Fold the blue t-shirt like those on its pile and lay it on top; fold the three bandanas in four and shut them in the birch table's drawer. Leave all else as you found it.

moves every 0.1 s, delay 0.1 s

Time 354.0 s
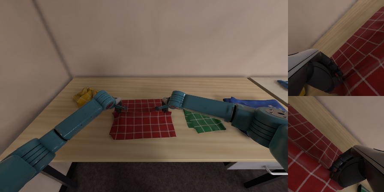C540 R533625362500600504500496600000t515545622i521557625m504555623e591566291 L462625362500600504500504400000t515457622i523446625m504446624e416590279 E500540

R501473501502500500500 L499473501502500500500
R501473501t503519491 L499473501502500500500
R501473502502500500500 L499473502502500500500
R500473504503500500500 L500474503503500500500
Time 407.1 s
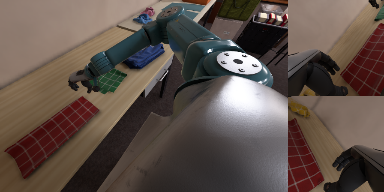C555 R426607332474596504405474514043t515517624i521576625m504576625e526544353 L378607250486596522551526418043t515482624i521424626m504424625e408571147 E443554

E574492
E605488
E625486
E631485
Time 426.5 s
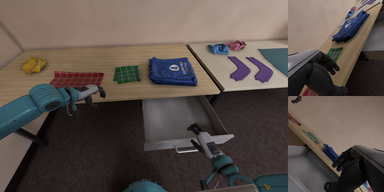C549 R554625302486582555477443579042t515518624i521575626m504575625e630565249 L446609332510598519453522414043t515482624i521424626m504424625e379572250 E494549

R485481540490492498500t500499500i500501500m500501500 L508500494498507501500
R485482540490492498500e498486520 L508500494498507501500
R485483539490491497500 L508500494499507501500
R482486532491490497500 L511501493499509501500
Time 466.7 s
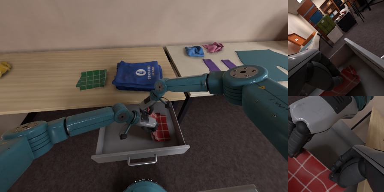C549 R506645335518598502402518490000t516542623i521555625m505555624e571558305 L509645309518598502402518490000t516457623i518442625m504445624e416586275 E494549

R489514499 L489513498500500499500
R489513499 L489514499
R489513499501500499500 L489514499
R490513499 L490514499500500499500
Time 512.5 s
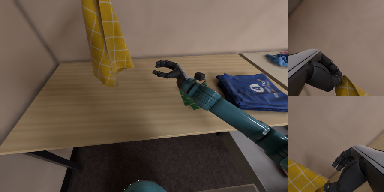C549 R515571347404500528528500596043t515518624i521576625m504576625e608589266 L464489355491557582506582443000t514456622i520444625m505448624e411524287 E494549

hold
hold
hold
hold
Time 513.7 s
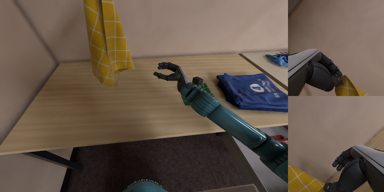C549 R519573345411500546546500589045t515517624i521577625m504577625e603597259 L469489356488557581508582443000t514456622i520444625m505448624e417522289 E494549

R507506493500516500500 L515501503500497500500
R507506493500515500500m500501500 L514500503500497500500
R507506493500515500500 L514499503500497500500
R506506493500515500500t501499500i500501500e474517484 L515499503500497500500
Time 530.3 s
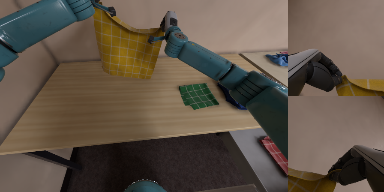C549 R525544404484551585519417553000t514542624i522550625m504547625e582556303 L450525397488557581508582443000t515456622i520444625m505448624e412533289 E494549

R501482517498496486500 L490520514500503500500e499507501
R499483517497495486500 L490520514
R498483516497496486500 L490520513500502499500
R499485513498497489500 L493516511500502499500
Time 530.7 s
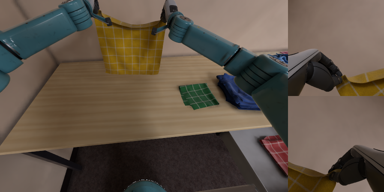C549 R525537411490556582500417556000t514542624i522550625m504547625e579546305 L446533403491557581507582443000t515456622i520444625m505448624e412537289 E494549

R499489509499498492500 L495512507500502500500
R501494505 L498506504
L499502501
hold
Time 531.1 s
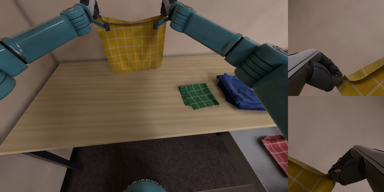C549 R525535413492557582495418557000t514542624i522550625m504547625e577542305 L445535404492557581506582443000t515456622i520444625m505448624e413539289 E494549

R500500500500499500500
hold
hold
hold
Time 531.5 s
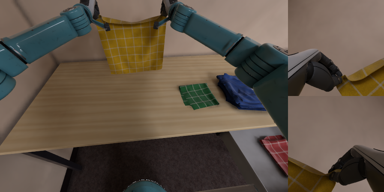C549 R525535413491557582494418557000t514542624i522549625m504547625e578542305 L445535404492557581506582443000t515456622i520444625m505448624e413539289 E494549

hold
hold
hold
hold
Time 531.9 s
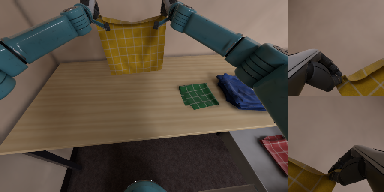C549 R525535413491557582494418557000t514542624i522549625m504547625e578542305 L445535404492557581506582443000t515456622i520444625m505448624e413539289 E494549

hold
hold
hold
hold
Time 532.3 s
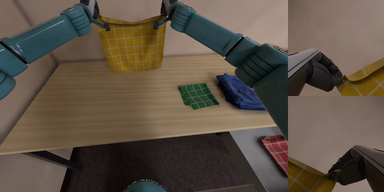C549 R525535413491557582494418557000t514542624i522549625m504547625e578542305 L445535404492557581506582443000t515456622i520444625m505448624e413539289 E494549

hold
hold
R499505505 L499504505
R499510511 L498509511
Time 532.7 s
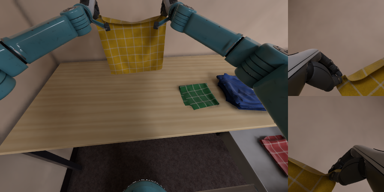C549 R525536414491557582494418557000t514542624i522549625m504547625e577543306 L445536406492557581506582443000t515456622i520444625m505448624e413539290 E494549

R499516518 L497516518
R500519521 L496520521
R500523515 L497523515
R500526506 L498525506
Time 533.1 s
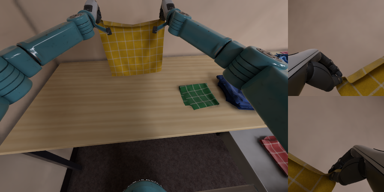C549 R524544421491557581494418557000t514542624i522549625m504547625e569545306 L444544412492558581506582443000t515456622i520444625m505448624e421543292 E494549

R501527495e506514498 L500527496i499518492e495514498
R501527488 L501528488
R503526482499500499500 L502526481
R502525478 L502525478499500500500
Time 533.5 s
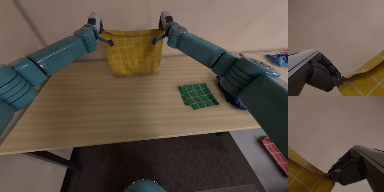C549 R525555417491558581494418557000t514542624i522549625m504547625e574553305 L444555408491557581506582443000t514455622i516442626m504448624e416550290 E494549

R502522476498500500500 L503522477498500500500
R503522476498500500500 L502522476
R503523476 L502522476
R502523477498500499500 L502523476498500499500e484510490
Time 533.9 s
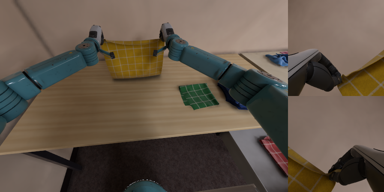C549 R526566405491559580494419559000t514542624i522550625m504547625e583560301 L445566397492559580506581441000t514455622i516442626m504448624e408556285 E494549

R502523477 L503523477
R502522476498500500500e515510491 L503522477498500500500
R503523476e515510491 L502523476
R502522477498500500500 L502522476498500500500
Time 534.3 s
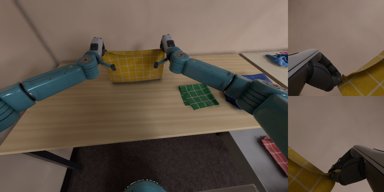C549 R527574397492561579494421560000t514542624i522550625m504547625e590565297 L446574388492561579506580440000t514455622i516442626m504448624e402561281 E494549

R502523477 L502524477
R502522477499500499500 L502522477499500500500
R503523476498500499500 L503522476498500500500
R502523476 L503522476e492508490
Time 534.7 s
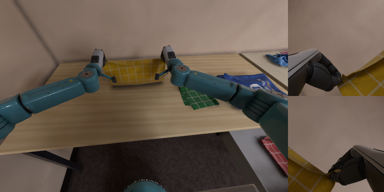C549 R528583387492563578494422562000t514542624i522550625m504547625e595570293 L447583378492562578506578438000t515455622i516442626m504447624e398566276 E494549

R502523477498500500500 L503523477498500500500
R502523477e509508490 L502523477
R502522476498500500500 L502522476498500500500
R503521476 L502522476498500500500
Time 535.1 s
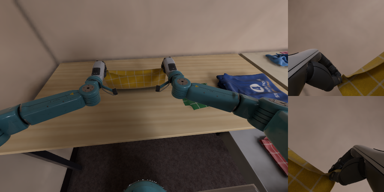C549 R529594375492565576494424564000t514542624i522550625m504547625e599574288 L448594367492564576507576436000t515455622i517442626m504447624e395570272 E494549

R502522476498500499500 L503522476498500500500
R502522476498500499500 L502522476498500500500
R502521476498500500500 L502521476498500500500e495507490
R503521475498500500500 L503521476498500500500e496507491
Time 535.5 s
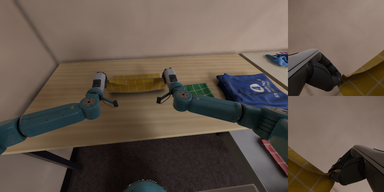C549 R530602366492566575493425566000t514542624i522550625m504547625e602579283 L449602358492566575506575434000t515455622i517442626m504447624e393575267 E494549

R503522476498500499500 L503521476498500500500e497509490
R502522476498500499500 L502522476498500500500e497510489
R502521476498500500500 L502522475498500499500e498509489
R503521475497500500500 L502522475498500499500e498510490
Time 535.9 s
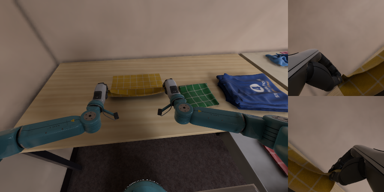C549 R531612355492568573493427568000t514542624i522550625m504547625e604582278 L450612346493568573507573432000t515455622i517442626m504447624e392578263 E494549

R503522475 L503521476498500500500e499510490
R502522476498500499500 L503521476498500500500e499510490
R502519475497500500500 L502518474498500500500e499508489
R502516472497500500500 L502516472497500500500
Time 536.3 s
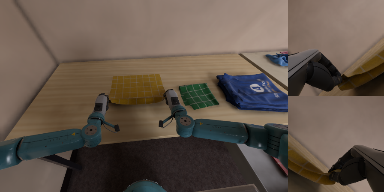C549 R532621344492571570493430571000t514543624i522550625m504547625e606586273 L451621335493571570507571430000t515455622i517442626m504447624e391582258 E494549

R503512471497500499500e506503490 L503513471496500500500
R503512471496500499500e506502491 L503513471496500500500
R503516475495500499500e504503491 L503516475495500500500
R502520480494500499500e502504492 L502520481494500499500
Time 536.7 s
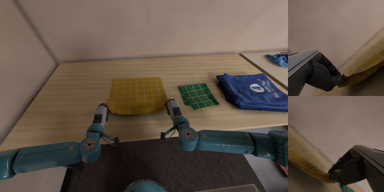C549 R533627332493575566492434575000t514543624i522550626m504547625e608587269 L453627324493575566507566425000t515455622i517442626m504447624e390585254 E494549

R501520487494500499500 L501520487494499499500
R501516492495500500500 L501516492495500500500
R500510496497500500500 L500509496497500500500
L500503499
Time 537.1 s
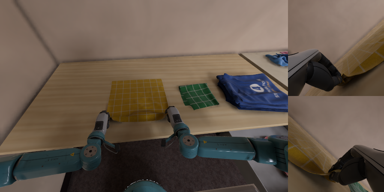C549 R534633329494579561492438578000t514543624i522550626m504547625e608588267 L453633321494579561508562422000t515455622i517442626m504447624e391587252 E494549

R500500500
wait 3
Rt504524489i497482491m501493496 L500499499t503483492i503519492m500505497
R500499499t502515494i498490495m500497498 L500498498t502493497i503513495m500501499
Rt501498499i499504499m500508500 L499497498t500505501i503503498m500496501
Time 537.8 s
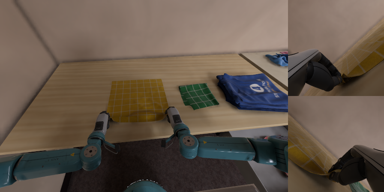C549 R534633329494579561492438578000t514543624i522550626m505548625e608588267 L453632320494579561508562422000t516455622i518442626m504447624e391587252 E494549

R501499499t501498500i499502499m500505500 L499497498t499510503i502499500m500494502
R501499499t501491501i499508500m500509501 L500497498t499514503i502496500m500491502
R501499499t502493501i499503499m500507500 L500498498i502496500m500495501
R501499499t501490500i499508499m500510500 L499498498i501495500m500495500
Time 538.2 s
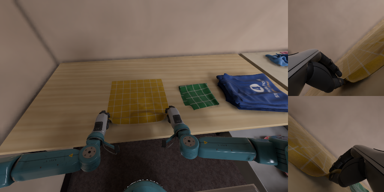C549 R534632329494579561492438578003t515538624i521557625m504555625e608588267 L453631320494579561508562422010t515466624i521441625m504441625e390586251 E494549

R500499499t500497500i500502500m500503500 L499498498t500501500i500498500m500498500
R500499499t500494500i500506501m500506501 L500497498t500503500i499496500m500496500
R500499499i501505501m500504500 L500497499
R501499499t500496500m500504500 Lm500497500
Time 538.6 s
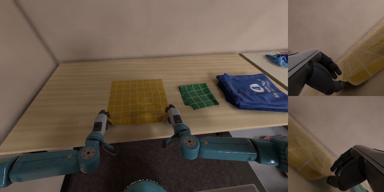C549 R534632328494579561492438578018t515530624i521564626m504564625e609588266 L452630319494579561508561422020t515471625i521436625m504436625e390586251 E494549

Ri500502500
hold
hold
R502497498498500500500t500498500i500502500m500502500 L499497497498500500500t500502500i500497500m500498500
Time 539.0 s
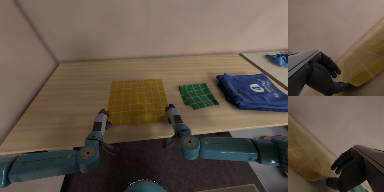C549 R534632328494579561492438578022t515528624i521565626m504565625e609588266 L452630319494579561508562422022t515472625i521435625m504434625e390586251 E494549

R503493496496500500500t500497500m500503500 L498494495496500500500
R505488494493500499500t500494500i500506500m500506500 L496489493493500499500t500506500i500494500m500494500
R506485494491500499500t500498500i500502500m500502500 L495486492491500499500t500502500i500498500m500498500
R505482495492500499500t500495500i500504500m500504500 L496484494492500499500t500505500i500496500m500495500e491486503
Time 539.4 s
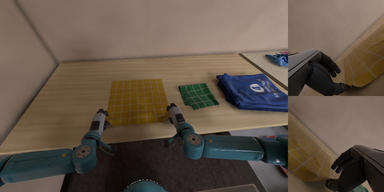C549 R537627325494585553491447584031t515524624i521570626m504570625e612584267 L451625315495585552509553415030t515476625i521430625m504430625e386583250 E494549

R503481497493500499500t500498500m500502500 L497483498493500499500t500502500i500499500m500499500e493486506
R502480500493500499500t500496500i500504500m500504500 L498482500493500500500t500504500i500496500m500496500
R502481500493500500500t500498500i500502500m500502500 L498483501494500500500t500502500i500498500m500499500
R502484500495500500500t500497500i500502500m500502500e503488507 L499486501495500500500t500503500i500497500m500497500
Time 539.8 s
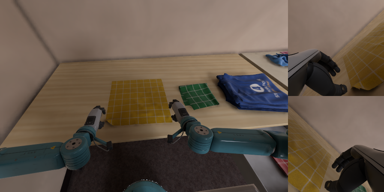C549 R538619324495590544491456589037t515521624i521573626m504573625e615579269 L450618315495589545509545411037t515479625i521427625m504427625e384577252 E494549

R502488499497500499500 L499490501496500499500
R501494500498500500500t500499500 L500494500m500499500
R500498500
L500500500
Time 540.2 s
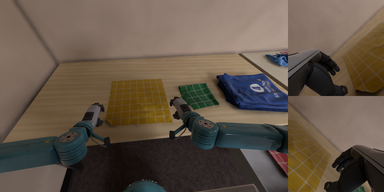C549 R538616324495591542491458590040t515519624i521574626m504574625e615577270 L450616315496591542509542410040t515480625i521426625m504426625e383575253 E494549

hold
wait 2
R498501508498500499500 L500501509498500500500
R496502517495501499500 L501502519495500500500
R493503529491501499500 L503503531492501500500
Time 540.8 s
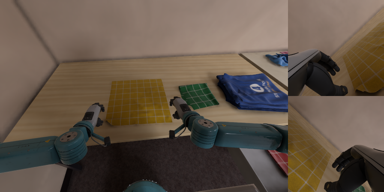C549 R537617326496591540491459591040t515519624i521574626m504574625e614577272 L450617317496591540509541409040t515481625i521426625m504426625e384575255 E494549

R491504536489500499500 L504504539490501499500e511490524
R490504539488501499500 L504503542489501499500
R490504539488501499500e479492526 L504503543489500499500
R490503539488501499500 L505503543489500499500
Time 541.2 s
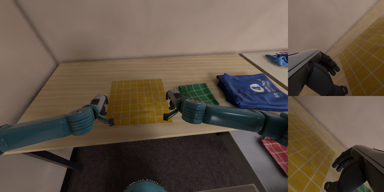C549 R534619340498597525491475596040t515519624i521574626m504574625e606575282 L452619333497596526508527404040t515481625i521426625m504426625e390571265 E494549

R491503540488500499500 L505503543489501498500
R490504540488500500500 L505504542489501498500
R490504538488501500500 L504504541489501499500e525490525
R492502531491501500500 L503503534491501499500e523490522
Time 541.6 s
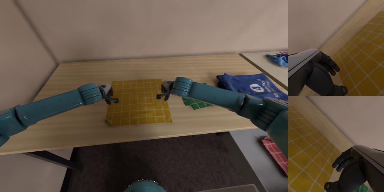C549 R529621358499600505492495600040t515519624i521574626m504574625e594572292 L454621352499600508508508401040t515481625i521426625m504426625e400568276 E494549

R495501523494500499500 L502501525494501499500
R497501512497500499500 L501501512
hold
hold
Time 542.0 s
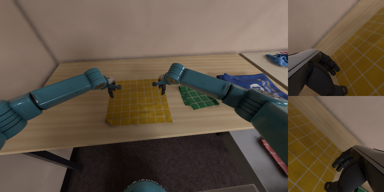C549 R527621364500600498492502600040t515519624i521574626m504574625e588570296 L454621358500600502507502400040t515481625i521426625m504426625e405566280 E494549

hold
hold
R500503500 L500503501
R500507500 L500507501
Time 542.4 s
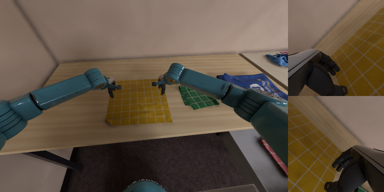C549 R528621364500600499492501600040t515519624i521574626m504574625e588570296 L454621358500600502507502400040t515481625i521426625m504426625e405566280 E494549

R499511501 L500511500500499500500
R499513501 L500513500
R498514501 L500514500
R498514501500499500500 L500514500
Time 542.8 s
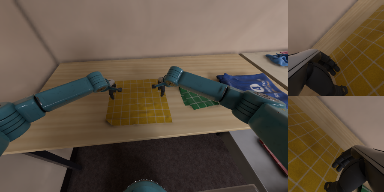C549 R527627364500600499492501600040t515519624i521574626m504574625e587573295 L455627358500600502508502400040t515481625i521426625m504426625e406569280 E494549

R498514502 L500514500
R499514501 L500514501
R500515500e497503499 L500515500
R500514500 L500514500
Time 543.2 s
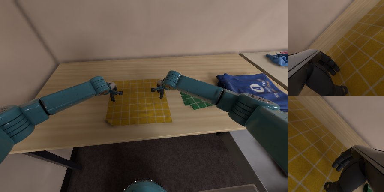C549 R527634365500600499491501600040t515519624i521574626m504574625e585575295 L454633359500600502508502400040t515481625i521426625m504426625e407572280 E494549

R500511501 L500511500
R500508500 L500508500
R500504500 L500505500
Lt501500500
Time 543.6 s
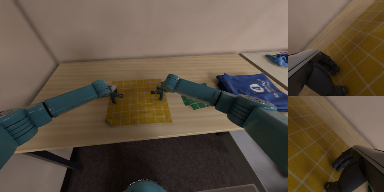C549 R527636365500600499491501600039t515519624i521574625m504574625e584576295 L455636359500600502508502400040t514481625i521426625m504426625e408573280 E494549

hold
Ri500501500
hold
Rt500502500i500499500 Lt501498500m500501500
Rt501507499i500496499m500498499 Lt501493499i500503500m500502500
Rt501511498i500492499m500496499 Lt502488498i500507499m500504499
Rt501512498i500492499m500496499 Lt502485498i500508499m500504499
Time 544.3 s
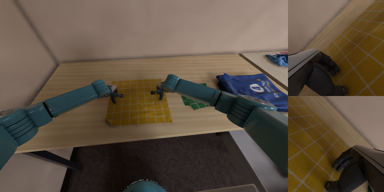C549 R527636365500600499491501600031t516525624i521570625m504572624e584576295 L455636359500600502508502400033t515476624i521428625m504428625e409573280 E494549

Rt501516496i500489498m500494499 L499502500t502484496i500510498m500506498
Ri500491498m500494499 Lt501487497i500509498m500506499
Rt500504499i500496499m500496500
Rt499488504i500507502m500503502 Lt500497500i500503500m500503500
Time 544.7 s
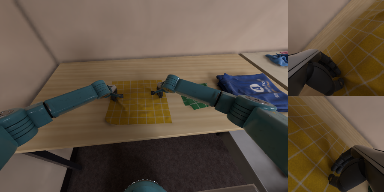C549 R527636365500600499491501600010t516538620i521560623m504566623e584576294 L454636359500600502508502400008t517460620i521440623m504435624e408573279 E494549

Rt499492503i500505502m500502501 Li500502500m500503500
Rt499492503i500504502m500501502 Lm500503500
Rt500500501m500500501 Lt499501501i500501501
Rt500508499i500497500m500498500 Lt500498500i500502500m500503500
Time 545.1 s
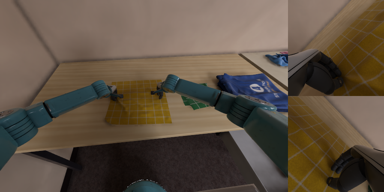C549 R526636365500600499491501600020t515530624i521564625m504566625e584576294 L454636359500600502508502400006t516460621i521441623m504437624e408573279 E494549

Rt501517495i500491497m500495498
Rt502524491i500486495m500491497 Lt501491497i500506498m500505499
Rt502518493 Lt500493498
Rt501507498i500495499m500496500 Lt501491497i500506498m500504499
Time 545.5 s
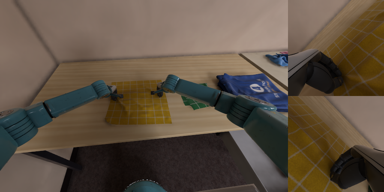C549 R527636365500600499491501600000t516547619i521556622m504559622e584576294 L454636359500600502508502400000t517457621i521443623m504441623e408573279 E494549

Rt499486505i500506503m500504503 Lt501488495i499509497m500504499
Rt499487505i500503503m500501503 Lm500504499
R500501500t500493503i500504502m500502502 Lt501489496
Rt501508498i500497499m500498500 Lt501490497i500508498
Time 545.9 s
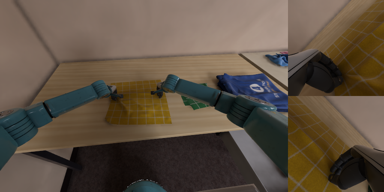C549 R526636365500600499491501600007t515537624i521558625m504559625e584576294 L454636359500600502508502400000t516457621i520443623m504444623e408573279 E494549

Rt500499500i500501500m500501500 Lt500492497m500502500
Rt500501500i500499500m500499500 Lt500493498i500507498
Rt499493502i500502501m500500501 Lt500495499i500505499
Rt500498501m500499501 Lt500494498i500506498
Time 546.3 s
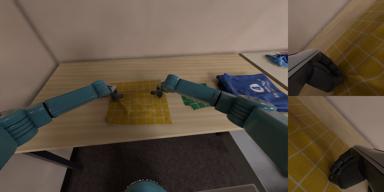C549 R526636365500600499491501600004t515538624i521557625m504558625e584576294 L454636359500600502508502400000t517457622i521443624m504444624e408573279 E494549

Rt500501500i500501500m500501500 Lt500492497i500507498m500502500
Rt501509497i500495498m500498499 Lt500493497
Rt502515494i499491497m500496498
Rt502517493i499489496m500494498 Lt500490496i499509497m500503499
Rt502517492i499489495m500495498 Lt501482492i499514494m500506497
Ri499488495m500496498 Lt501480491i499515494
